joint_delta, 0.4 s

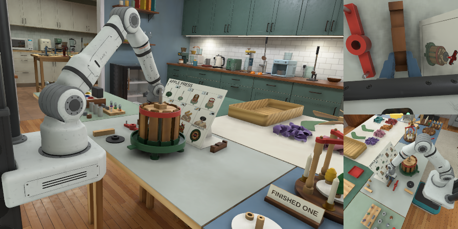R joints -18 39 108 29 32 -97, 548 217 21, 0 26 -96, 100 1 0, 21. Torso joints 409. Base. Camera -151 -797 428, 63 73 -26, 77 -63 7

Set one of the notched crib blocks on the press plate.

R505427510464561541490 B500500500
